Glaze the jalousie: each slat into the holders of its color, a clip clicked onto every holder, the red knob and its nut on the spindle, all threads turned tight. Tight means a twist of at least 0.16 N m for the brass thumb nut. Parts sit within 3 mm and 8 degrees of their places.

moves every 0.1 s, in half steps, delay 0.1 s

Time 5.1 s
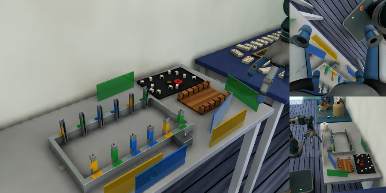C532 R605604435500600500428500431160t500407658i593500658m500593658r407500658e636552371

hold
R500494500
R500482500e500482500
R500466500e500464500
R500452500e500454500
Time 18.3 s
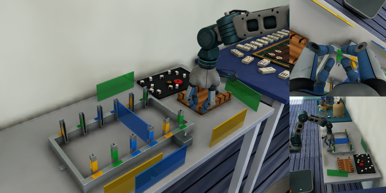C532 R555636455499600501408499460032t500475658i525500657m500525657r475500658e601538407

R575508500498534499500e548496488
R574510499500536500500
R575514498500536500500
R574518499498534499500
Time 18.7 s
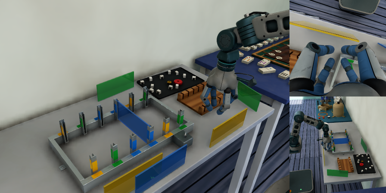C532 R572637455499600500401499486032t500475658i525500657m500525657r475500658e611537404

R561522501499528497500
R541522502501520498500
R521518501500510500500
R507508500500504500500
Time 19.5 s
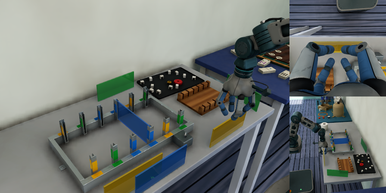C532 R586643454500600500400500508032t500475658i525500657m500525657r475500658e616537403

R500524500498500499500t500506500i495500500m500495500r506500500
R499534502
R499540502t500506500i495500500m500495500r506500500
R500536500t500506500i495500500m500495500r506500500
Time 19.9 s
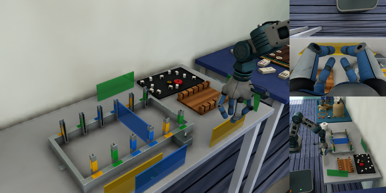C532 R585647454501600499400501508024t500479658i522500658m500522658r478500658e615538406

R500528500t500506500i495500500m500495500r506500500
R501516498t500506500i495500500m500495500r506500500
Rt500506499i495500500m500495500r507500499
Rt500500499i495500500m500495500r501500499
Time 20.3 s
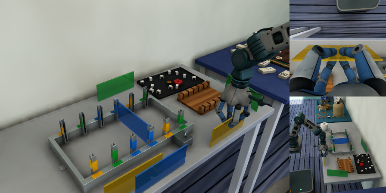C532 R585653455501600500400501508013t500485658i517500658m500517658r484500658e613539409

Rt500502499i499500499m500498499r503500498
Rt500514493i483500490m500482490r521500489
R500498500t500525485i468500477m500467476r537500475
R500484500t500532477i458500464m500457463r545500461
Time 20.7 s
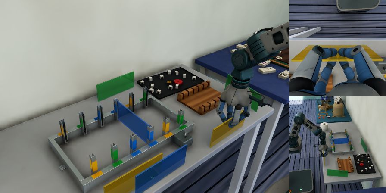C532 R586653454500600500400501508009t500487658i514500657m500514658r486500658e613539409

R499464502i460500466m500459465r544500462
R499438502t500530478
R497420501500502500500
R485420502500514500500
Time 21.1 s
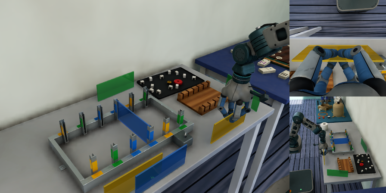C532 R585646455500600500400500508005t500488657i512500656m500512656r488500657e615537405

R466432505500528500500
R451444507498536499500
R442450509498538499500
R441454510500536500500
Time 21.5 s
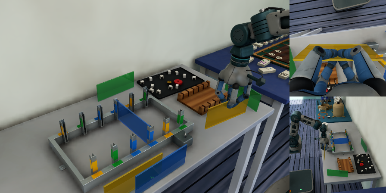C532 R579632455500600500403500525004t500489656i511500656m500512656r488500657e615535401

R440458509500536500500
R438464508500538500500
R435470509500536500500
R431480511500536500500t500528479i462499468e463510521
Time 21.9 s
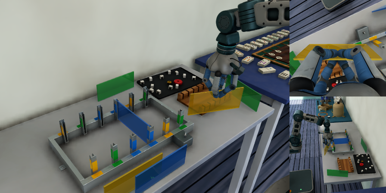C532 R566623458500600499414501551004t500489656i511500656m500512656r488500657e608535403

R430488510500536500500
R430494510500536500500
R426496512502538501500
R426498512502538501500
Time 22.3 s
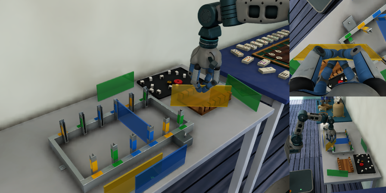C532 R552620460501600499430501572004t500489656i511500656m500512656r488500657e598538408

R427498511502538501500
R427498511500536500500
R427498511500536500500
R427498511502538501500
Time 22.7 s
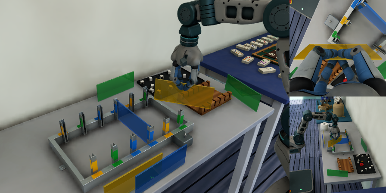C532 R536620463501600499453501588004t500489656i511500656m500512656r488500657e585541413

R427498511502538501500
R427500511501536503500
R427504511499536502500t500528480i462499468m499460465r544499461
R430510510500536500500
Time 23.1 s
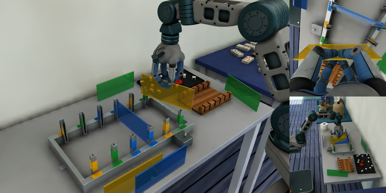C532 R520620465500600499479501598004t500489656i511500656m500512656r488500657e573546417

R434516508502536501500i462499468m499460465r544499461
R454520506502530501500i462499468m499460465r544499461
R476522504502520501500i462499468m499460465r544499461
R493514503502510501500i462499469m499460465r544499461
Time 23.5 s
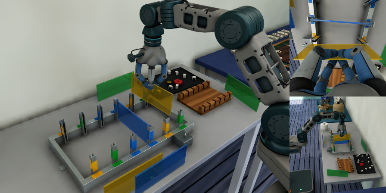C532 R507623467500600499504501600004t500489656i511500656m500512656r488500657e561552419

Ri462499469m498460465r544499461
R501498498500500500500i462499469m498460465r544499461
Rt499528481i462499469m498460465r544499461
R500498500t499528481i462499469m498460465r544499461
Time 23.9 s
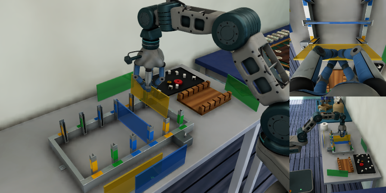C532 R506625467500600500509500600004t500489656i511500656m500512656r488500657e560553420

R497498501502500497500t499528481i462499469m498460465r544499461
R497498501504500493500i462499469m498460465r544499461
R497506498504500493500i462499469m498460465r544499461
R499514497t499528481i462499469m498460465r544499461
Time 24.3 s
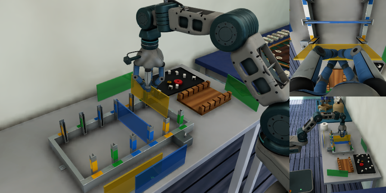C532 R506625468502600501509499600004t500489656i511500656m500512656r488500657e558553419

R501524498t499528481i462499469m498460465r544499461
R500536500t499528481i462499469m498460465r544499461
R498556499t499528480i463499469m498460464r544499460e500518512
R500572500t499528480i463499469m498460464r544499460
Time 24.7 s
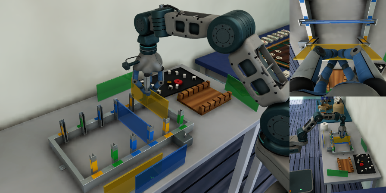C532 R506631468503600502509498600004t500489656i511500656m500512656r488500657e556554419

R502570501t499528480i463499469m498460464r544499460
R501560498t499528481i463499470m498460465r544499461
R501542498t499528481i463499470m498460465r544499461
R500522500t499528481i463499470m498460465r544499461
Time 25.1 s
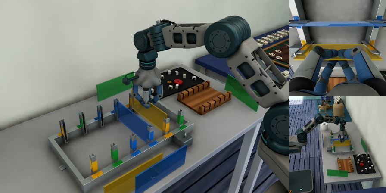C532 R505646467504600502509498600004t500489656i511500656m500512656r488500657e555559421

R500508500t499528480i463499469m498460464r544499460
Rt499528481i463499470m498460465r544499460
Rt499528481i463499470m498460465r544499460
Rt499528481i463499470m498460465r544499460
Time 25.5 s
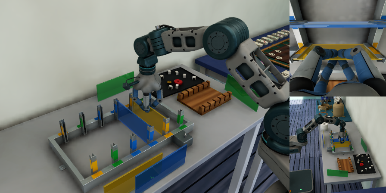C532 R506649467504600502509498600004t500489656i511500656m500512656r488500657e555560422

R500500500t499522486i470499479m498467475r536499472
Rt500508496i489500494m499488493r514499492
Rt500499500i501500500m500501500r499500500
Rt500497500i503500500m500503500r497500500
Rt500495500i505500500m500505500r495500500
Rt500489500i512500500m500511500r489500499
Rt500488500i513500501m500512500r488500499
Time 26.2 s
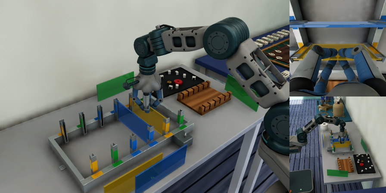C532 R506649468503600502509498600012t500485657i515500656m500516657r484500658e555560422

Rt500492500i508500501m500507500r492500499
Rt500498501i502500501m500502501r498500500
Rm500499500r501500500
hold
Rm500499500r501500500
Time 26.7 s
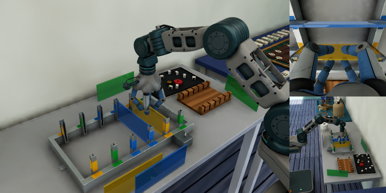C532 R506649467504600502509498600031t500475658i525500657m500525657r475500657e555560422

R500496500t500499500m500501500
R500482500500502500500m500501500
R502466501i501500500
R513450506499502502500r499500500
R531444515499504502500
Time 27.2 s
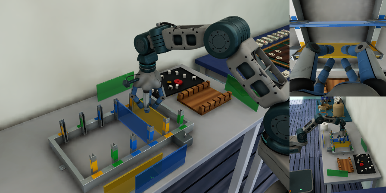C532 R506645468503600502510498599033t500474658i525500657m500526657r475500657e556558421

R559458530500506500500
R582476542498506499500
R597492549
R601498550499504502500
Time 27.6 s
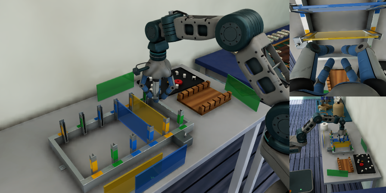C532 R517637473503600501513498599033t500474658i526500657m500526657r474500657e564554422

R601502550499506502500
R601502550500506500500e562498522
R602504553500506500500
R601502550500506500500
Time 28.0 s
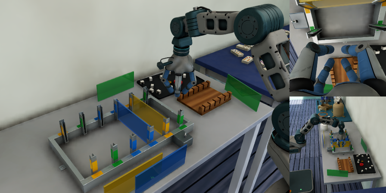C532 R538637483502600501517499599033t500474658i526500657m500526657r474500657e578551427

R601502550500506500500
R600502551500506500500
R602502553500506500500
R601502550500506500500
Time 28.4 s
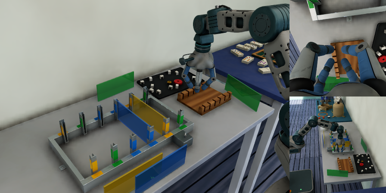C532 R560637494502600500521499598033t500474658i526500657m500526657r474500657e589552431

R601502550500506500500
R601502550500504500500
R601502550500504500500
R600502551500506500500
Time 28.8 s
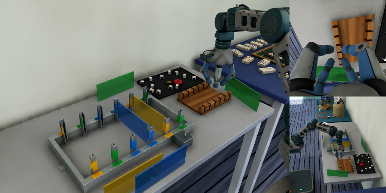C532 R582638504501600500525500597033t500474658i526500657m500526657r474500657e599555437

R601502550500506500500e552540533
R598504550502506501500
R598510548502506501500
R586518543500506500500
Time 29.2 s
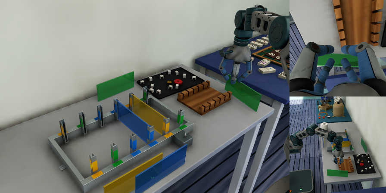C532 R604638515501600500529500596033t500474658i526500657m500526657r474500657e610563444

R561524531
R537524521500502500500
R514514509
hold
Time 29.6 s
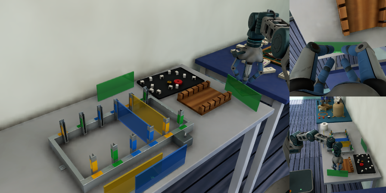C532 R618643522500600499531501595033t500474658i526500657m500526657r474500657e616574450

hold
R500500500
R500502500
R497510501
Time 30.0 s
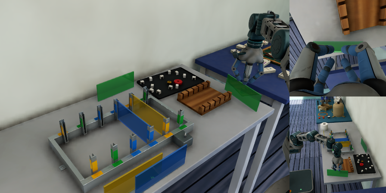C532 R618643522500600499532501595033t500474658i526500657m500526657r474500657e616574450

R496522500502500501500t500506500i495500500m500495500r504500500
R497534501
R500538500t500506500i495500500r504500500
R500536500t500506500i495500500m500495500r505500500
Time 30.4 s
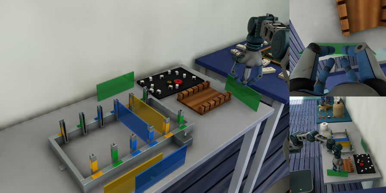C532 R618648522500600500532500595025t500478658i523500658m500523657r477500657e616574450

R500528500t500506500i495500500m500495500
R500514500t500506500i495500500m500495500r505500500
Rt500506499i495500500m500495500r505500500
R500500500t500502499i495500500m500495500r505500500
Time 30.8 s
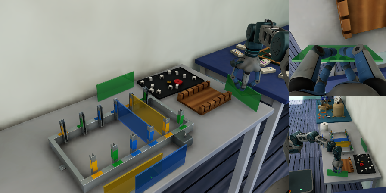C532 R618654522500600500532500595013t500485658i517500658m500518657r481500657e616576451

Rt500500499i495500500m500501500r500500499
Rt500502499i499500499m500498499r502500499
R500498500t500514493i483500490m500481490r519500490
R500484500t500525485i467500476m500465476r535500477
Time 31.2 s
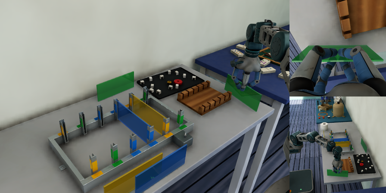C532 R618654522500600500532500595011t500487658i514500658m500517658r483500657e616576451

R500464500t500531478i458500464m500456464r543500465
R501438498m500458465
R497420498t500529479i460500465m500459465
R480428487r540500466
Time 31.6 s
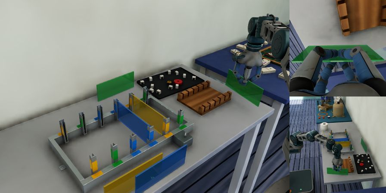C532 R618645522500600500532500595005t500489656i511500656m500513657r487500656e616574450

R460446477501498498500
R441460463
R425468455500496500500e474444462
R413474447
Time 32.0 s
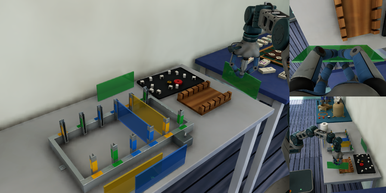C532 R608634516500600501531499595005t500489656i511500656m500513657r487500656e612564445

R409478442497496501500
R404480442498496499500
R403482443500496500500
R406482443499496502500
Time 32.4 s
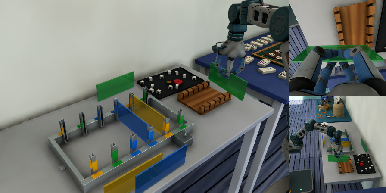C532 R588630505501600501528499596005t500489656i511500656m500513657r487500656e605553436

R406480443499496502500
R404480442498494499500
R404480442
R406482443500496500500e466488471
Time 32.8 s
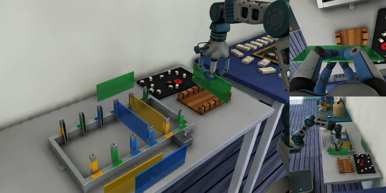C532 R568626493501600500524499597005t500489656i511500656m500513657r487500656e596547428

R408482444499496502500
R409480442499496502500
R404480442499496502500
R404484442500496500500
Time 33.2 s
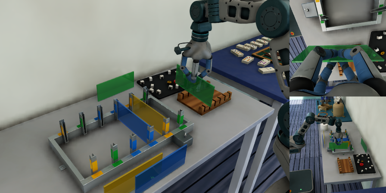C532 R548622481500600500522500598005t500489656i511500656m500513657r487500656e588545422

R405486445500496500500
R405490445500496500500
R404494442500496500500
R404496442499496502500
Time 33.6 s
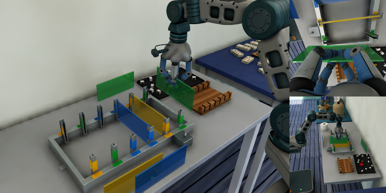C532 R527620469500600500519500598005t500489656i511500656m500513657r487500656e577544417

R404496442499496502500
R406496443500496500500
R406496443500496500500e440520486
R406498443500494500500
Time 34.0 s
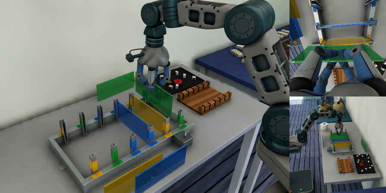C532 R506620457500600500516500599005t500489656i511500656m500513657r487500656e565546413

R406498443
R403498443501496503500
R404498442501496503500
R409500445500496500500
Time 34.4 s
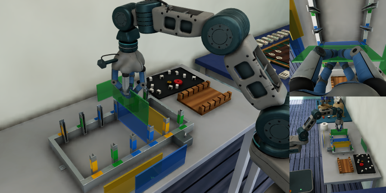C532 R486620445500600500513500599005t500489656i511500656m500513657r487500656e550551409

R411502446500496500500
R414510448500496500500
R423516454
R445524467502498501500
